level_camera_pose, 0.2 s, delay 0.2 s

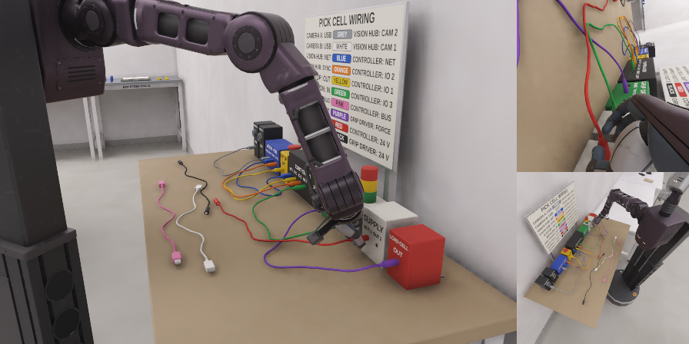R 181 381 747, 55 82 17, -29 0 96, 9, tips 15 24 91, 15 55 92, 5 36 61, -8 33 54, -18 34 48. Base. Camera 417, -1 30 95, 100 2 0
R545595437555582517471500596009t500500500i500500500m500500500r500500500l500500500 B500500500

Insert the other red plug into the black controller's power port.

R542590436m500500502r500500501l500500501
